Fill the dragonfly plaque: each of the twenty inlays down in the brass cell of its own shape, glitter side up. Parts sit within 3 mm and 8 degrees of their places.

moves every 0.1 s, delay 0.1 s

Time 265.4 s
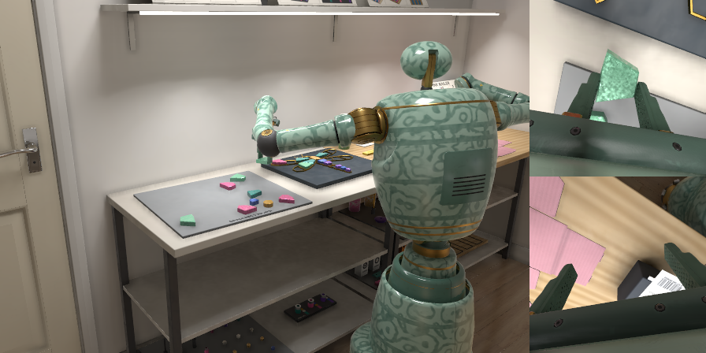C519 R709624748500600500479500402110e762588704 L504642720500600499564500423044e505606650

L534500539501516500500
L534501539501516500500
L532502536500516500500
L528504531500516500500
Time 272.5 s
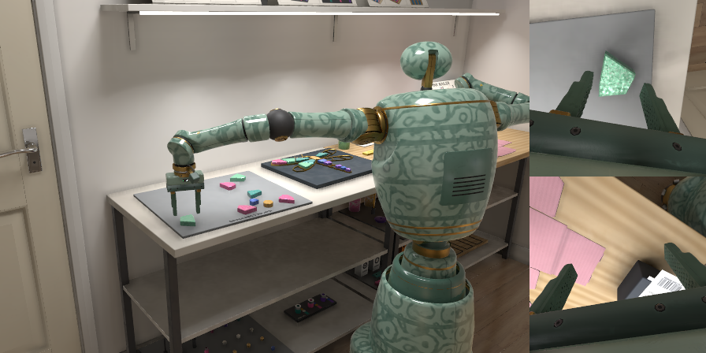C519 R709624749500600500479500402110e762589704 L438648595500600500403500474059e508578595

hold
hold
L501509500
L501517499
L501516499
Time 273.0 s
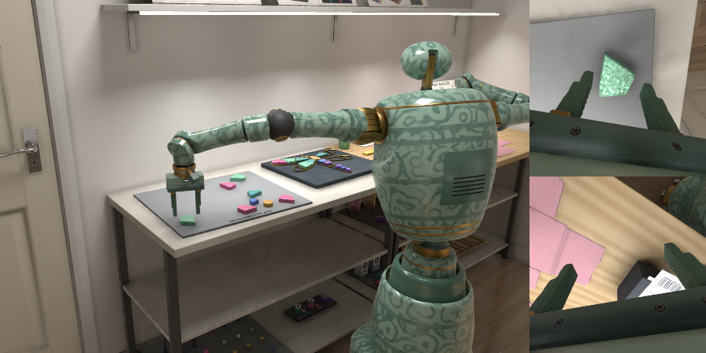C519 R709624748500600500479500402110e762589704 L438651595500600500403500475059e508579595

L500510499
L500505500
hold
hold
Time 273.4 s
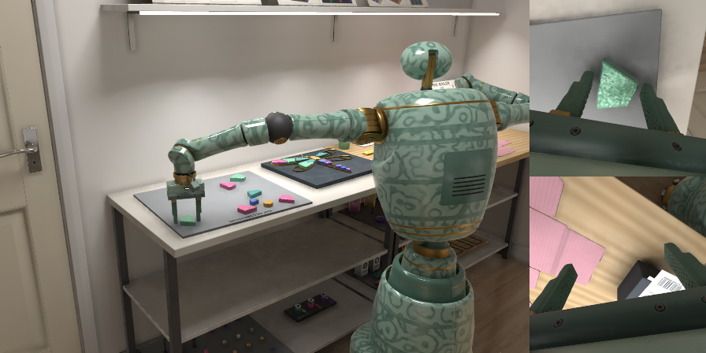C519 R709624748500600500479500402110e762589704 L438655595500600500403500475059e507580596

hold
L501499499500500500481
hold
hold
hold
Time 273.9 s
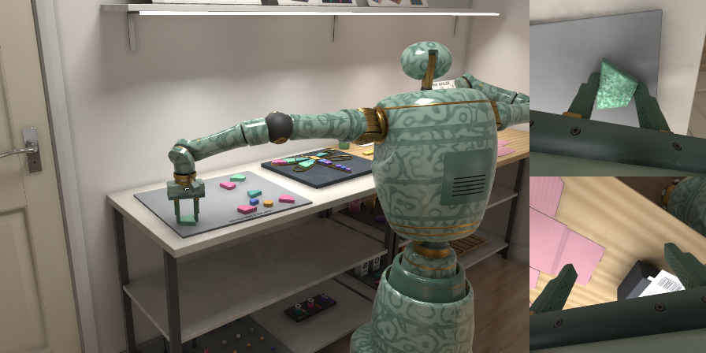C519 R709624748500600500479500402110e762589704 L438655595500600500403500475044e508580596

L500496500
L500490500
L502483502500501500500
L504477507500504500500
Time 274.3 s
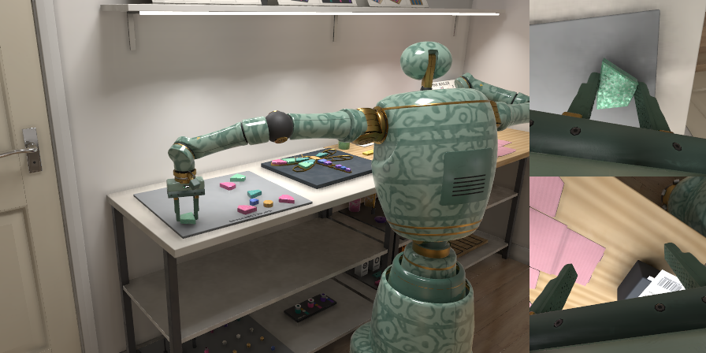C519 R709624748500600500479500402110e762589704 L438651595500600500403500475044e508578595

L509474514500509500500
L514474524500514500500
L520479533500519500500
L524487540501523499500
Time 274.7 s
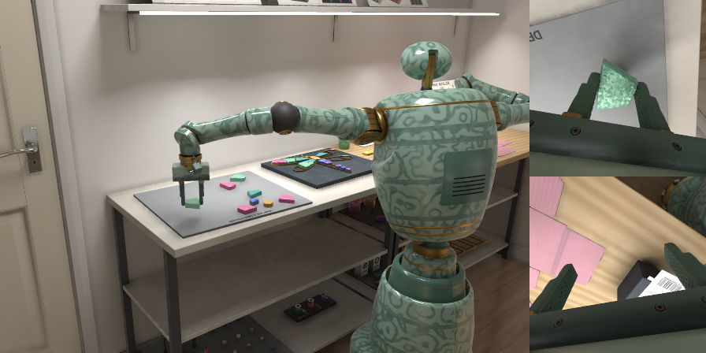C519 R709624748500600500479500402110e762589704 L444641605499600499400499495044e513569589

L527493545501526499500e508492491
L528498546501528499500e505498493
L528500546501529499500e502500497
L528501546500529499500e499502501
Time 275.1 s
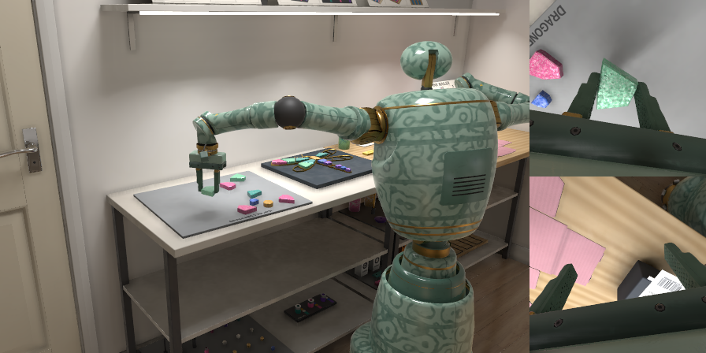C519 R709624748500600500479500402110e762589704 L456639624500600500406500535044e516567586

L528500547500530499500
L528500547501530499500
L527500546501529499500
L527500545500529500500
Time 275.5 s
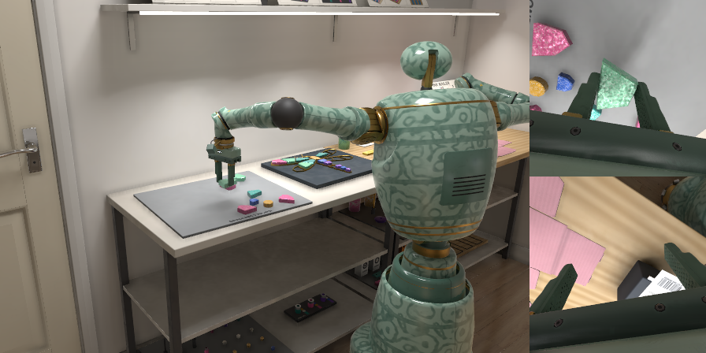C519 R709624748500600500479500402110e762589704 L468639644500600500431500572044e513569589

L527500545500529500500e488515514
L527500545501529499500
L527500546501529499500
L528500545500529500500
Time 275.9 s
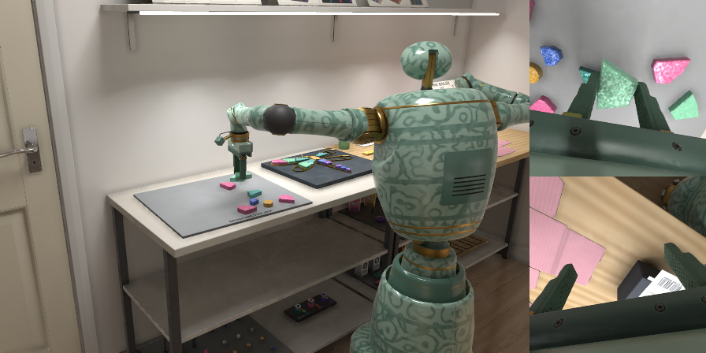C519 R709624748500600500479500402110e762589704 L480639664500600500468500595044e508575597

L528500545500529500500
L527500545500529500500
L527500545500529500500
L527500546500529499500
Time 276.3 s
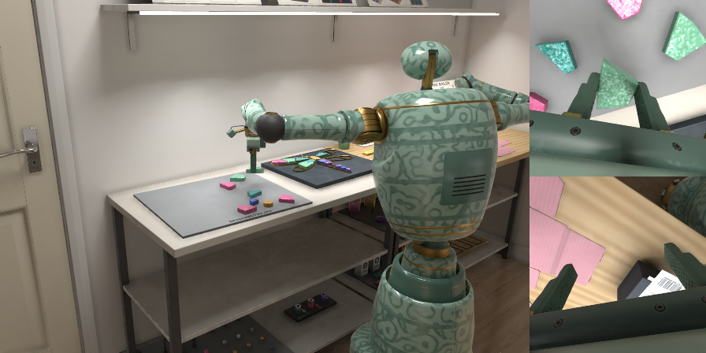C519 R709624748500600500479500402110e762589704 L492639683500600500512500599044e502585611

L527500546500529499500
L527500545501528500500
L527500545501528500500
L527499545501529500500e503516549
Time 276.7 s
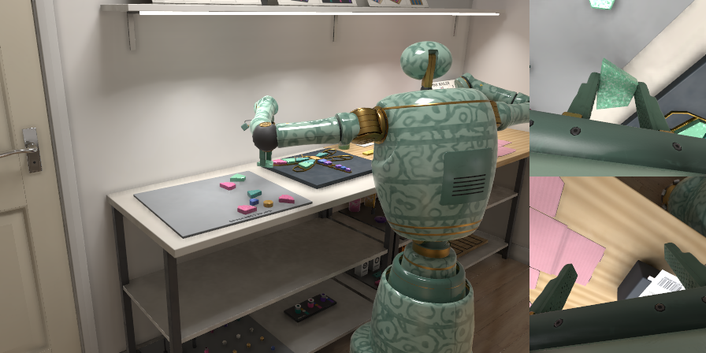C519 R709624749500600500479500402110e762589704 L502640700500600500548500588044e500595626

L527500545500529500500
L528500545500529500500
L528499546501529500500
L527499545501529500500
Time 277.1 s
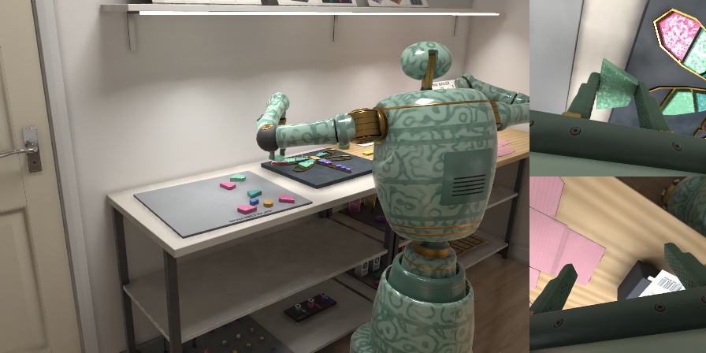C519 R709624749500600500479500402110e762589704 L516639723500600499584500554044e505602653

L527500545501529500500
L527500545501529500500
L527500545501528500500e531509546
L527499545501528500500e536508546
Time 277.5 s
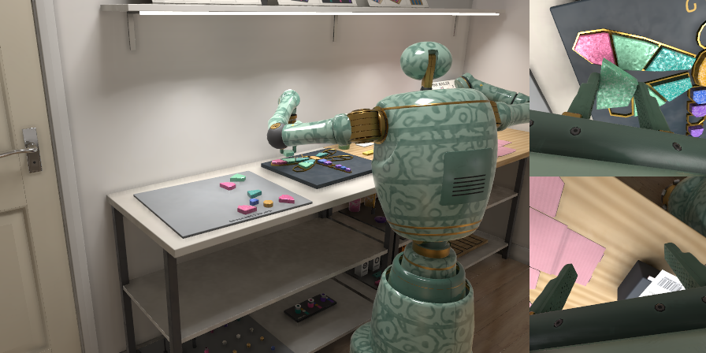C519 R709624749500600500479500402110e762589704 L528639742500600500599500513044e516605674

L527500545501529500500
L526500546501529500500
L524500543501527501500
L522500537501524501500
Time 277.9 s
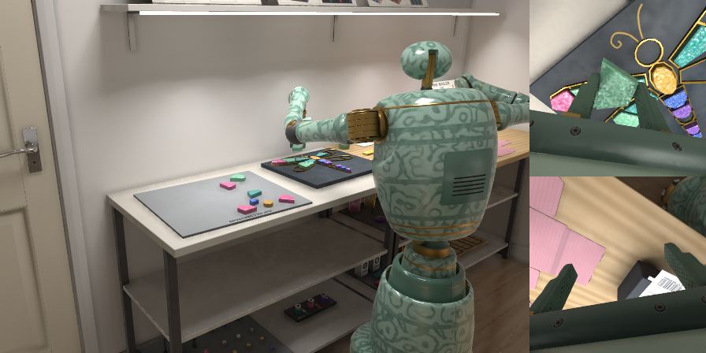C519 R709624749500600500479500402110e762589704 L538639760501600499597499475044e530606688

L517500527501519500500
L510500518501513500500
L504500510502508500500
hold
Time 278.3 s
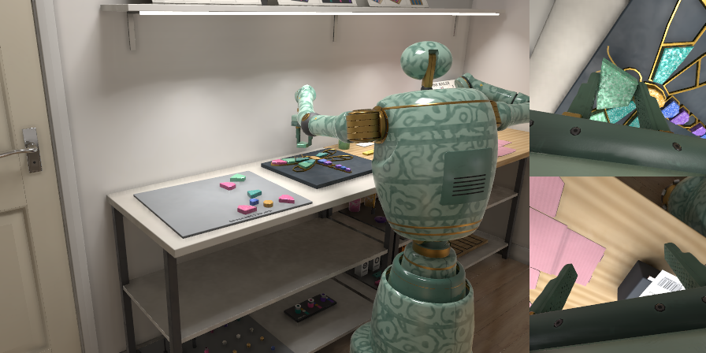C519 R709624749500600500479500402110e762589704 L546639770500600500587500450044e546600700

hold
hold
hold
B500499500
B500492498
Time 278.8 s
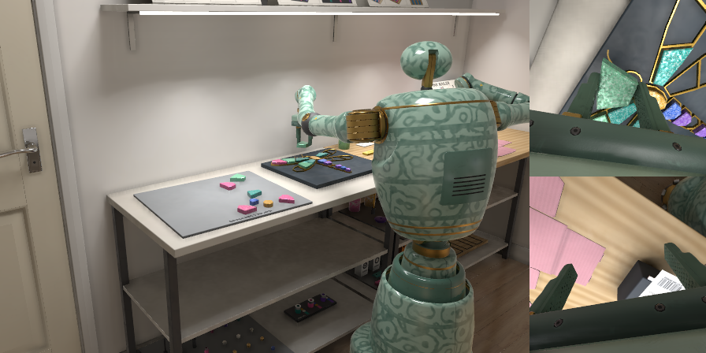C519 R709624749500600500479500402110e762588704 L545639771500600500587500450044e546601699

B499480495
B499467493
B498459491
B498459491
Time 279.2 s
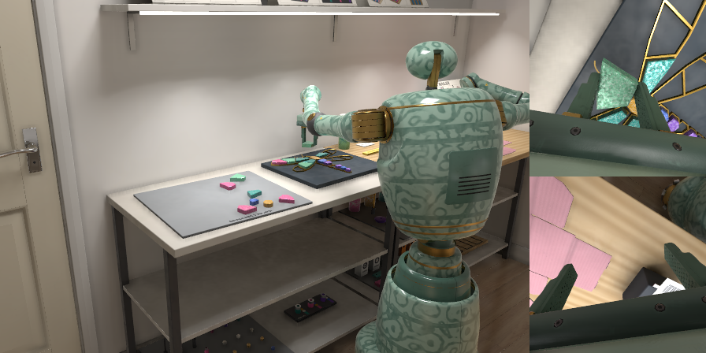C519 R720624750500600500478500402110e776589705 L557639775501600500586500449044e560601705

B499466492
L498499499500500500500 B499477495
B499490498
hold
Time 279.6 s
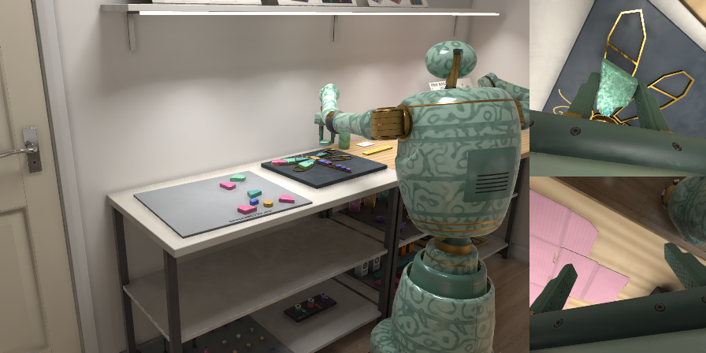C519 R736624752500600500476499403110e787588705 L573639780500600500585500447044e571601709

hold
hold
hold
hold
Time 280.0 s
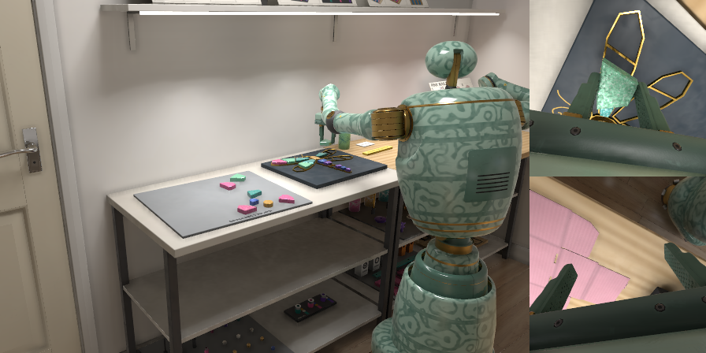C519 R735624752500600500476500403110e787589705 L573639780500600500585500447044e571601709

hold
hold
hold
L500513500
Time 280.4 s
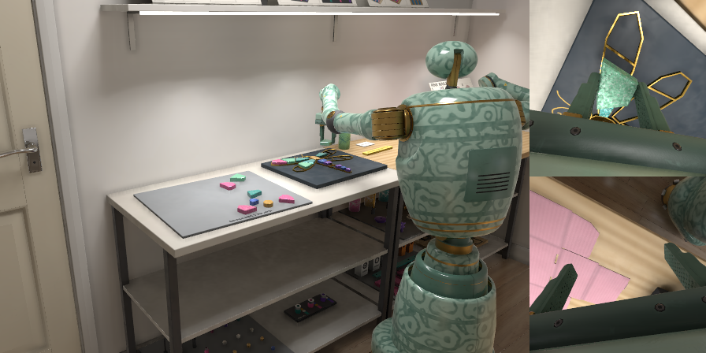C519 R735624752500600500476500403110e787588705 L573639780500600500585500447044e571601709

L500526500
L500525499
L500515499
L500509499
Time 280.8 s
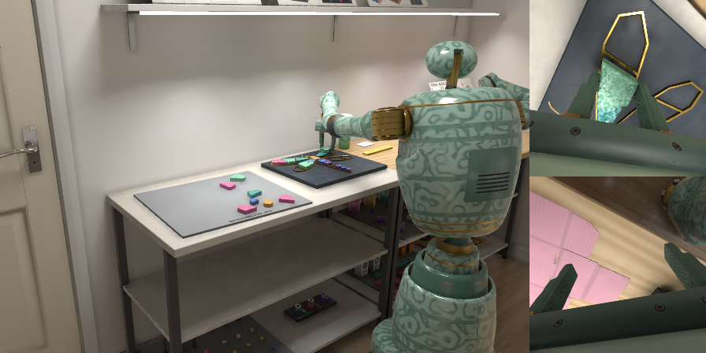C519 R735624752500600500476500403110e787589705 L573648780500600500585500447044e572604708

L500507500
L500506500
L500504499
hold
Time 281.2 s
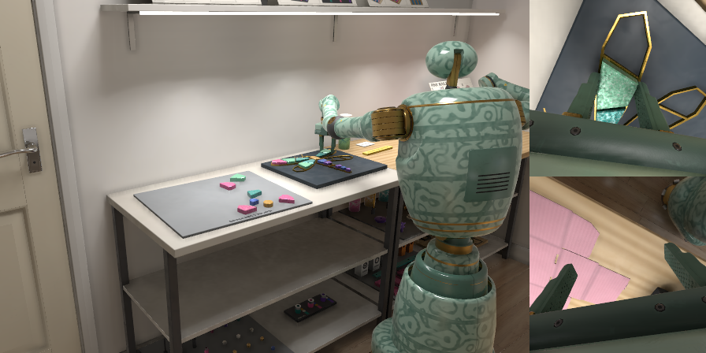C519 R735624752500600500476500403110e787588705 L573652780500600500585500447044e572606708

hold
L500500500500500500520
hold
hold
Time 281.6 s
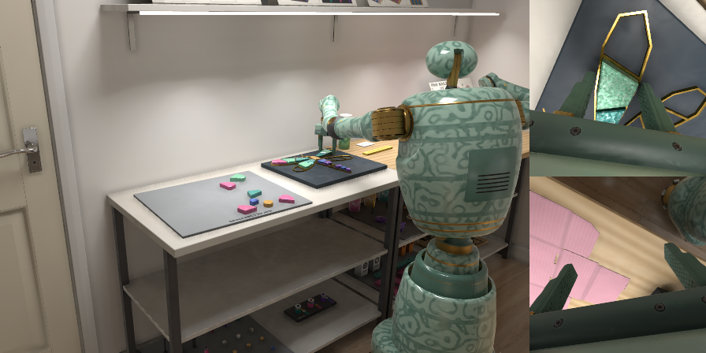C519 R735624752500600500476500403110e787588705 L573652780500600500585500447064e572606708

hold
L500495499
L500488499
L498484497500501500500
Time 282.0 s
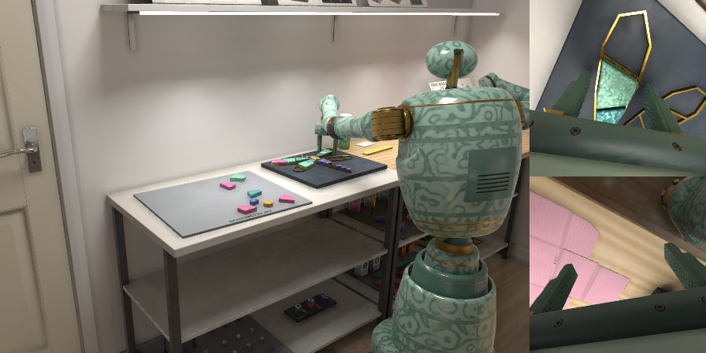C519 R735624752500600500476500403110e787589705 L573650780500600500585500447064e572605708

L494486494500502500500
L488490488500503500500
L481493480500504500500
L472495472500505500500
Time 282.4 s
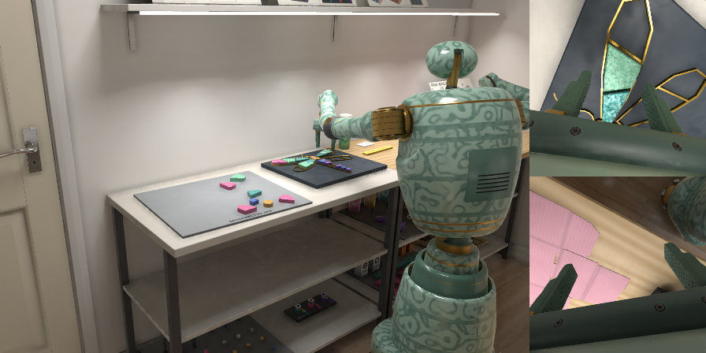C519 R736624752500600500476500403110e787588705 L568645775500600500582500443064e565607704

L466497465500506500500
L463499462499506500500
L462500461499506500500e460501464
L462500461499506500500
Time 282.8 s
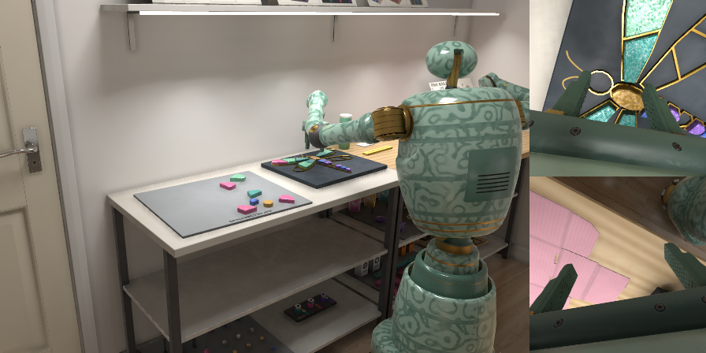C519 R735624752500600500476500403110e787589705 L552644760499600501577501436064e548611690

L462499460499506499500
L462499461500506499500
L462500461500506500500
L462500461499506500500
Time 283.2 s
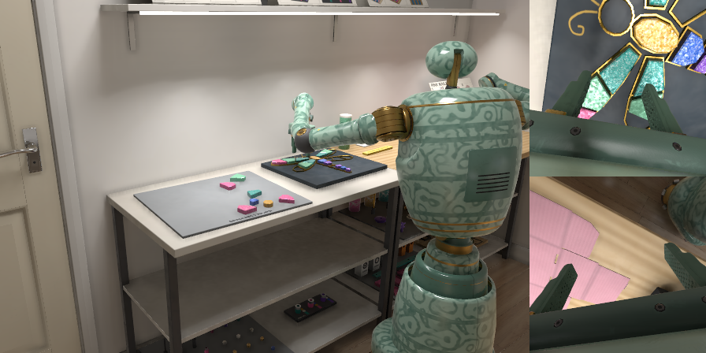C519 R735624752500600500476500403110e787589705 L538644746500600501572501430064e538611678

L462499462499506500500
L462499462499506500500e487500466
L462500461500507500500
L462500461500507500500
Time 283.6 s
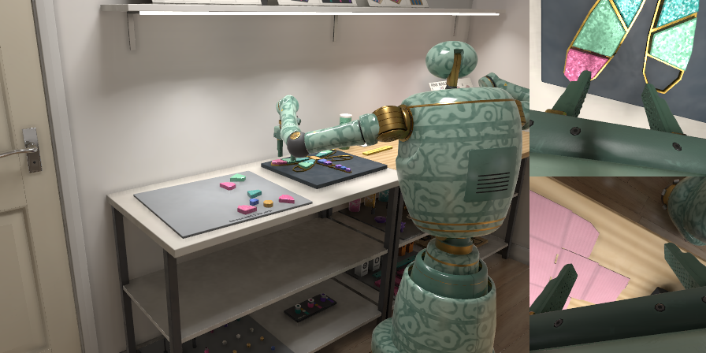C519 R735624752500600500476500403110e787589705 L519644727500600501564500423064e529611658

L462499462499506500500
L463499462499505500500
L462499462500506501500e495496472
L462499462500506501500e497497475
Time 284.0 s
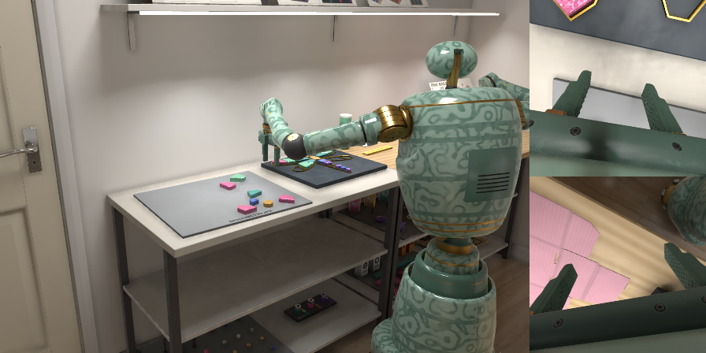C519 R735624752500600500476500403110e787589705 L502644711500600500557500417064e526609645

L462500462500506500500
L463499462500506500500
L463499462499506501500
L462500462499506501500
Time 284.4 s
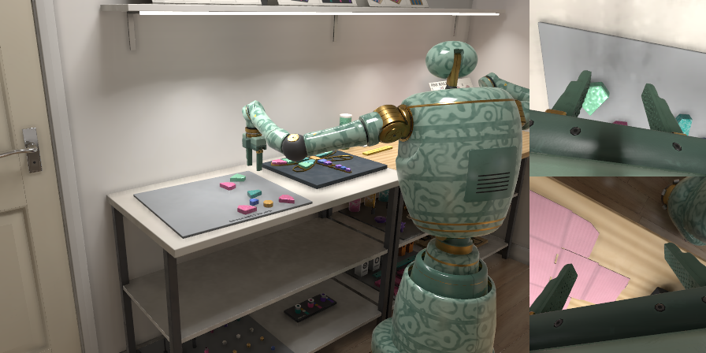C519 R735624752500600500476500403110e787588705 L488644697501600501550500413064e525607638

L462501462500506500500e500499493
L465502465500506500500
L470504469499506501500
L476504476499505501500
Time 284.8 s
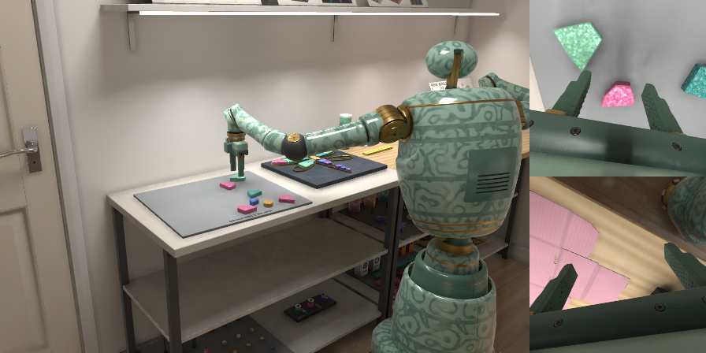C519 R735624752500600500476500403110e787589705 L470646680501600500541500409064e525605634

L484505484500504501500
L492505492500503501500
L497504497
L500502500
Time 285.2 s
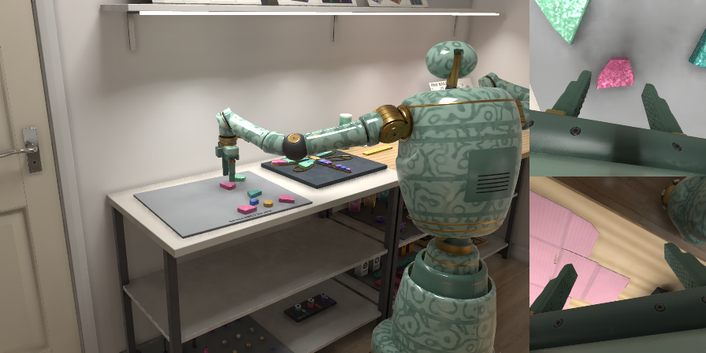C519 R735624752500600500476500403110e787589705 L466648675500600500537500407064e525605635

hold
hold
L500500500
hold
L500505500
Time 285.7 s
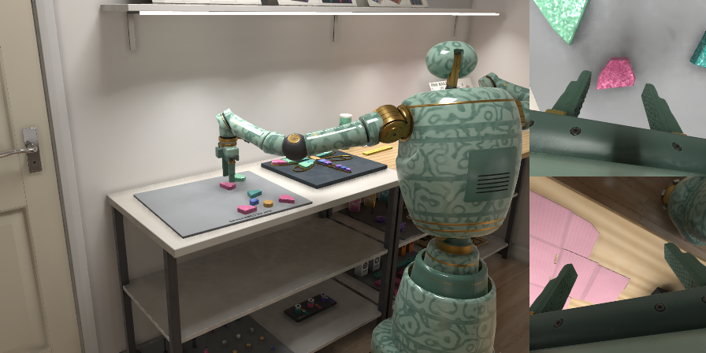C519 R735624752500600500476500403110e787589705 L466648676500600500537500407064e525606635

L500514500
L500519500
L500515500
L500508499
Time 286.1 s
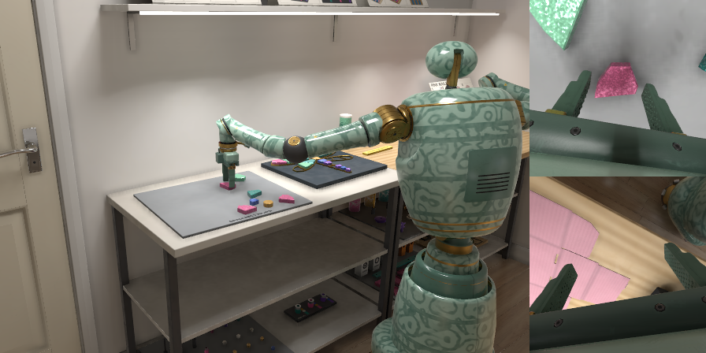C519 R735624752500600500476500403110e787589705 L466654676500600500537500407064e525608635

hold
L500500500
hold
hold
L500499500500500500482
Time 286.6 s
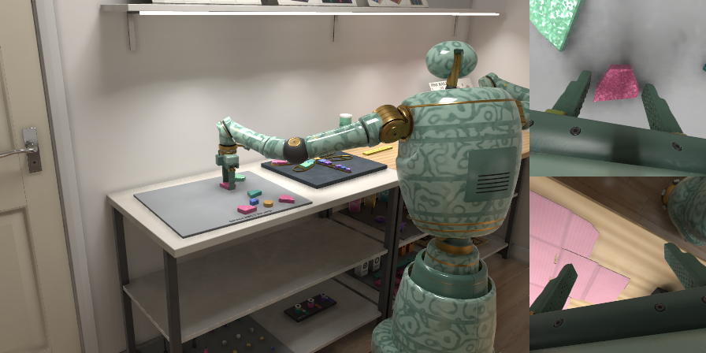C519 R735624752500600500476500403110e787589705 L466655676500600500537500407064e526609635

hold
hold
hold
L500496499
L500490499
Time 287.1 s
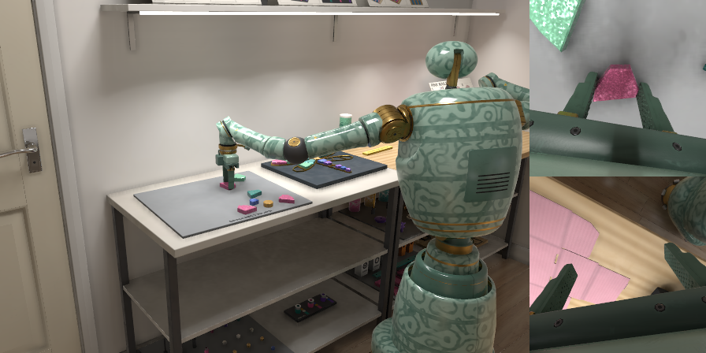C519 R735624752500600500476500403110e787589705 L466655676500600500537500407050e525609636

L503482501
L508477505
L515477510
L523480517
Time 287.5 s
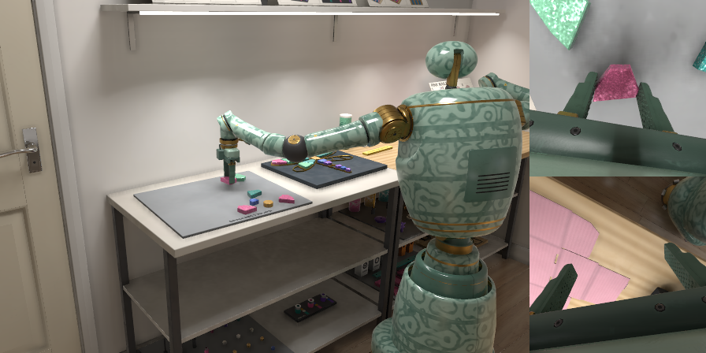C519 R735624752500600500476500403110e787589705 L468647677500600500537500407050e525605634

L532485523
L541492528
L546496531e500500498
L547499532
